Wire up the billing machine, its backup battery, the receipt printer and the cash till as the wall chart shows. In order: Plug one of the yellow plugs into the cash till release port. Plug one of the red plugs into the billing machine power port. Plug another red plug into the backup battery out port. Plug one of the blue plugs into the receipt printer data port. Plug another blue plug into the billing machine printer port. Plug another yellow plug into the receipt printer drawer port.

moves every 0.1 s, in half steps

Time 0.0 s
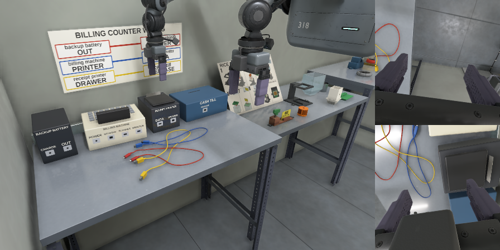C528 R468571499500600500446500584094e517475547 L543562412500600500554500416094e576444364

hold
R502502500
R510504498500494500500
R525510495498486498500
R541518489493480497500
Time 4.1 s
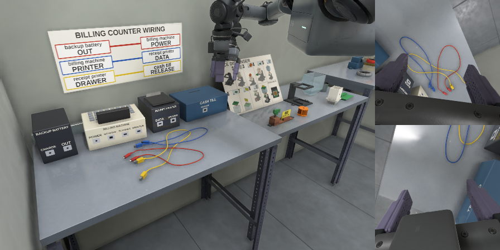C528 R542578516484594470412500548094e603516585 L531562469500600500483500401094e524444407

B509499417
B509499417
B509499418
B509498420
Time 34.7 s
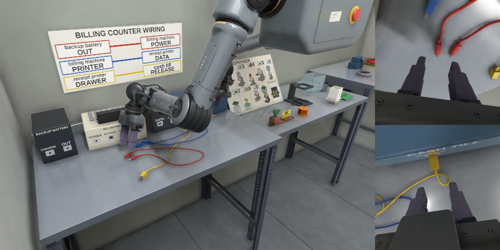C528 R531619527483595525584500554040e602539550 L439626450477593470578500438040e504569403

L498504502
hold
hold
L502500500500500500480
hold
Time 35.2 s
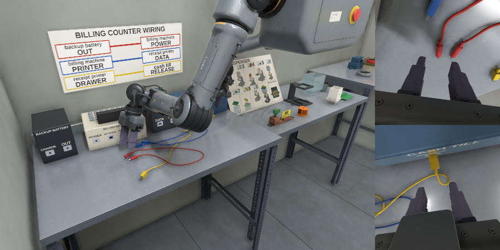C528 R531619527483595525584501554040e602539550 L439627450476593470578500438040e504569404

hold
hold
hold
hold
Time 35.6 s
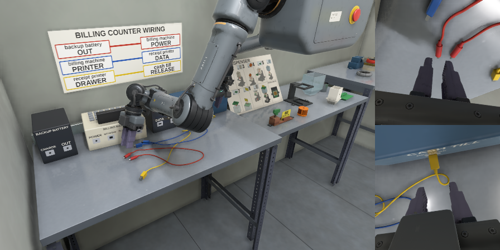C528 R531619527483595525584500554040e602539550 L439627450476593470578500438020e504569404

L500508500
L500522498
L502534500
L502536500500502500500
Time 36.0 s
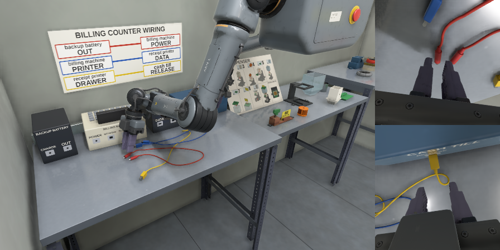C528 R531619527483595525584500554040e602539550 L439632450477593470578500437020e508571406

L500532500
L498528500
L500520500
hold
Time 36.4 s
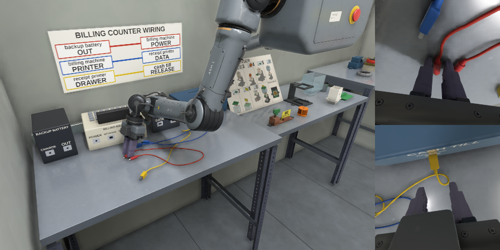C528 R531619527483595525584500554040e602539550 L439638450476593471578500437020e513574411

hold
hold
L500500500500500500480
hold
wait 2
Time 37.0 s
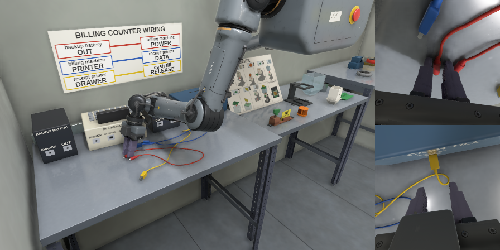C528 R531619527483595525584501554040e602539550 L439638450476593470577500437019e513574411

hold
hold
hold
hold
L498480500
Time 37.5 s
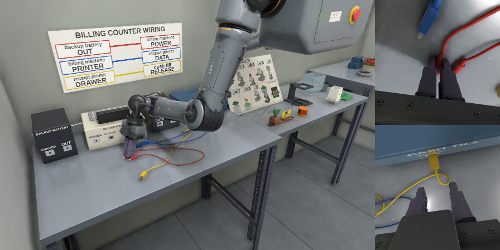C528 R531619527483595525584500554040e602539550 L439637450476593470578500437011e513574411

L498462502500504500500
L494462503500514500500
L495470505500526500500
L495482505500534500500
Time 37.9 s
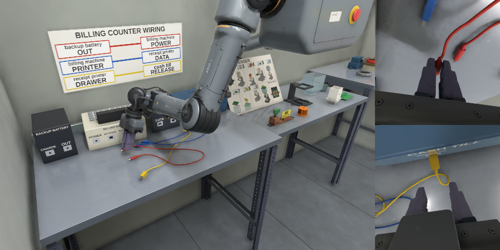C528 R531619527483595525584501554040e602539550 L438629451472592474568500426012e510572405

L493490505500536500500
L491494508500536500500
L491494508500536500500
L493494507500536500500
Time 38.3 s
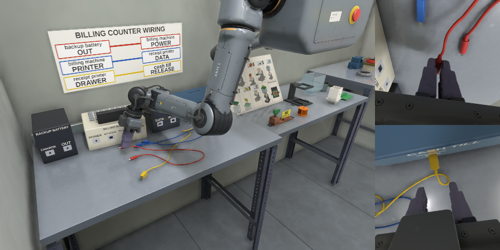C528 R531619527483595525584500554040e602539550 L436628452466593483545500411011e518575406

L493494507500536500500
L493494507500536500500
L491494508500538500500
L493494507500538502500
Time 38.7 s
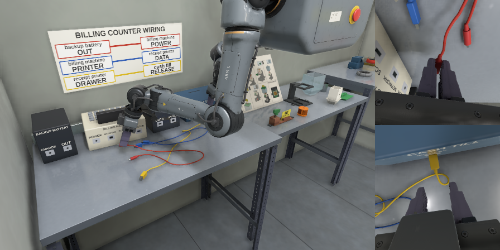C528 R531619527483595525584500554040e602539550 L434627454463593493517500402011e528577410

L493496507500536502500
L493496507500536500500
L494496509500536500500
L496496509500536500500
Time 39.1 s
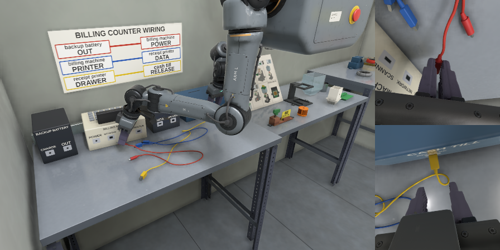C528 R531619527483595525584500554040e602539550 L433626456462593504490500401011e536579417

L496496509500536500500
L493496507500536500500
L493496507500536500500
L495498507500536500500
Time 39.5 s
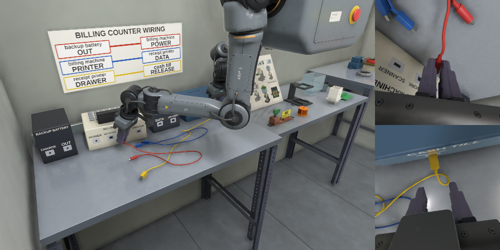C528 R531619527483595525584500554040e602539550 L432625457465593514462500407011e539579428

L495498507500536500500
L495498507500536500500
L495498507500536500500
L497498507500536500500
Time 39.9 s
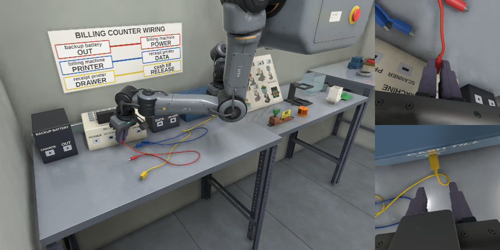C528 R531619527483595525584500554040e602539550 L431625459470592523438500422011e538578438

L497498507500536500500
L495498507500536500500
L495498507500536498500
L497498505500534498500
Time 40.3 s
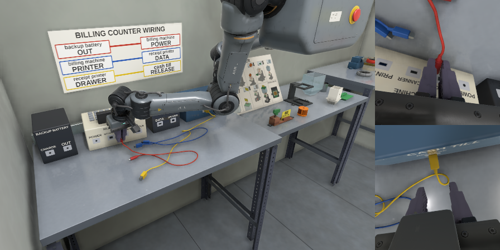C528 R531619527483595525584501554040e602539550 L430624460478593531419500442011e532576447

L497498505500530500500
L499500504500522500500
L498500502500514500500
hold
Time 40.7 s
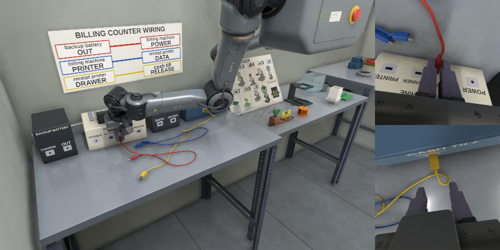C528 R531619527483595525584501554040e602539550 L430624461483592534411500455011e527574451

L500500500500502500500
hold
hold
L483502495498500498500
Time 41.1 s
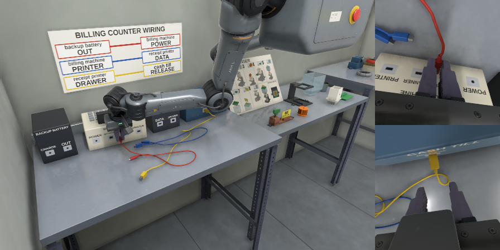C528 R531619527483595525584500554040e602539550 L429624461483593534411500455011e527574451

L465506488495500497500
L446508482493502497500
L435510480491502498500
L435508480491502498500
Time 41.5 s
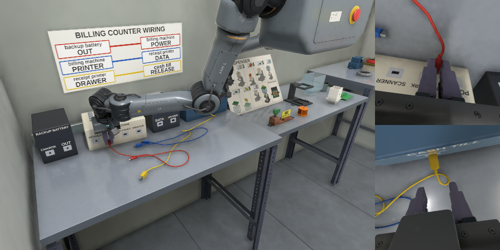C528 R531619527483595525584501554040e602539550 L417626457486595529410500456011e515573444

L442508483493502497500
L456506492
L469504500
L479504506
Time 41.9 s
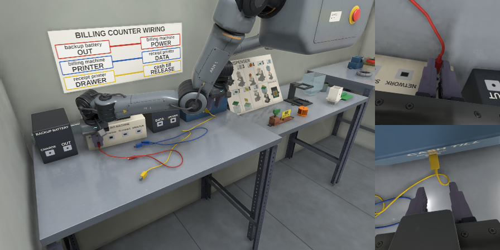C528 R531619527483595525584501554040e602539550 L408628456487596527410500457011e504571439

L485502509
L490498512
L492498514
L494500513
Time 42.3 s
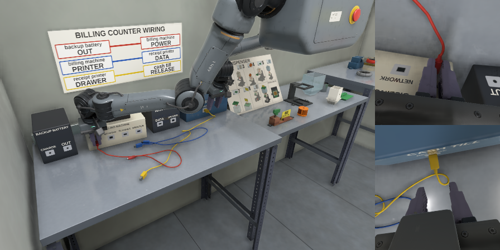C528 R531619527483595525584501554040e602539550 L406628458487596526410500457011e502570438

L494498513
L494498511502500502500
L496498509
hold
hold
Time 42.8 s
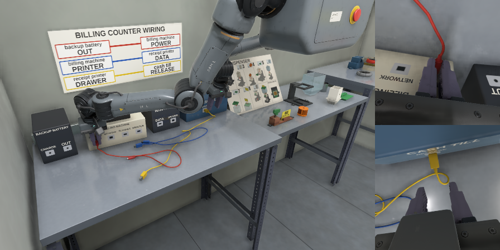C528 R531619526483595525584500554040e602539550 L406628459488596526410500457011e501569439

L493496516
L490494522505500503500
L488494525
L487492527
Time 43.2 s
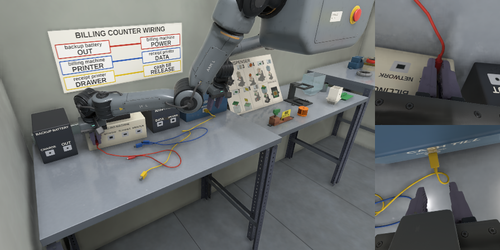C528 R531619526483595525584500554040e602539550 L405628460487596526410500456011e501569439

L488492525505502503500
L488492525507502505500
hold
hold
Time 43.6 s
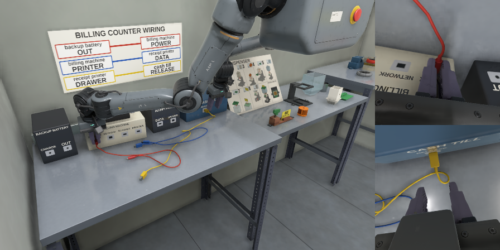C528 R531619526483595525584501554040e602539550 L405627460487596527410500457011e500569439

hold
L489494527507502503500
L484494532507504503500
L484494532507504505500
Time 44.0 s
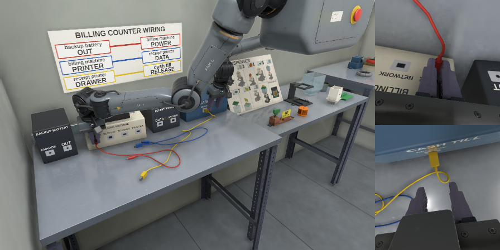C528 R531619525483595525584501554040e602539550 L404627461488596527409501458011e499568439

L485494529
hold
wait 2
L490496520505502503500
L494498511502500502500
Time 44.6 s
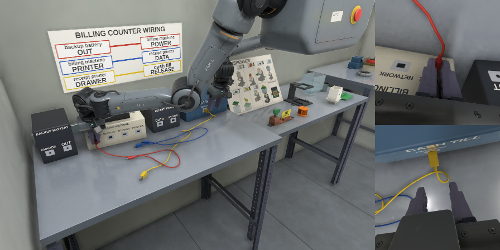C528 R531619526483595525584501554040e602539550 L404627461488596527409501458011e499568439

L499500504500500502500
L502502498500500500500
L504502497
hold
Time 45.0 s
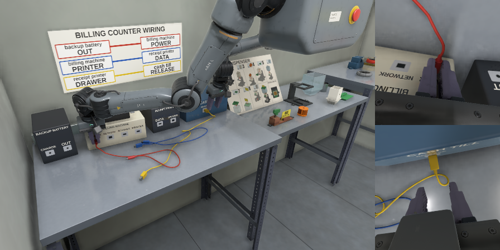C528 R531619527483595525584501554040e602539550 L404627461488596526409501458011e499568439

hold
L504502497500500500529
hold
hold
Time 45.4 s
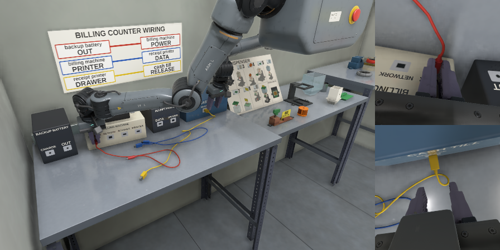C528 R531619527483595525584501554040e602539550 L404627461488596527409500458011e500568439

L503502495498500498500
hold
hold
hold
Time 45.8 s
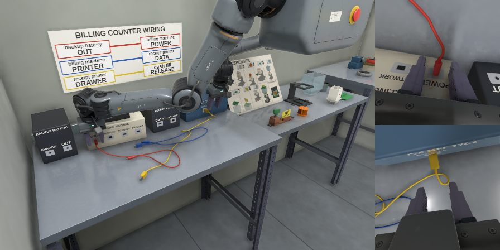C528 R531619527483595525584501554040e602539550 L405628460488596526409500458040e500569438

hold
L500496500
L501484496
L504468489
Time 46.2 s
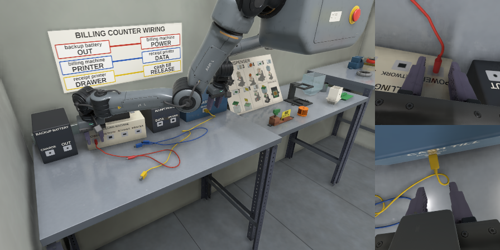C528 R531619527483595525584500554040e602539550 L405625459488596526409500458040e500569439

L512458475
L518458464502500500500
L516468466
L512478475500500500500
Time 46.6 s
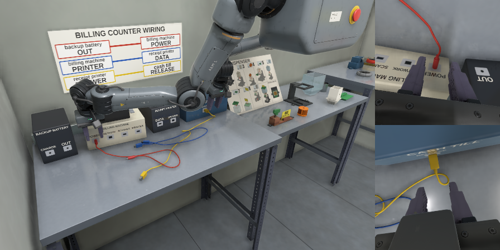C528 R531619527483595525584500554040e602539550 L408617452488596527409501458040e502569442

L506490487
hold
L500500500
hold
hold
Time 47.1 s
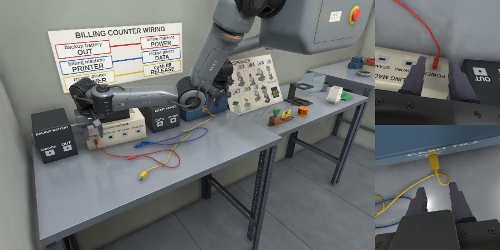C528 R531619527483595525584501554040e602539550 L409616451488596527409500458040e503569443

L504500499500494500500
L510500498500486500500
L516500499500478502500
L520500500500472502500
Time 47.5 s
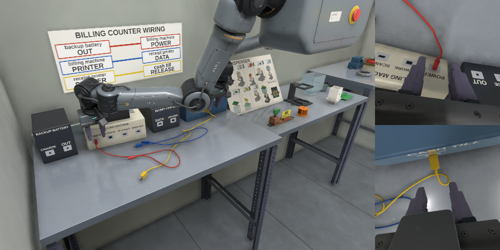C528 R531619527483595525584500554040e602539550 L411616451484596525415500447040e507571443

L524500497500466502500
L526502497500464502500
L526504497500464502500
L524504497501464504500
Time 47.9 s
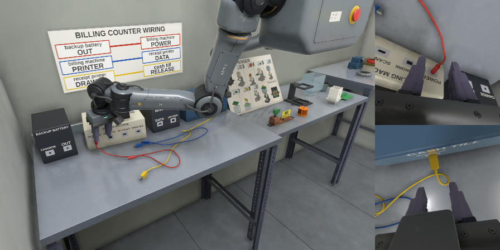C528 R531619527483595525584500554040e602539550 L417616451476595520433499426040e517575440

L526504497501464504500
L526504497500464502500
L526506497502464502500
L524506495500464502500
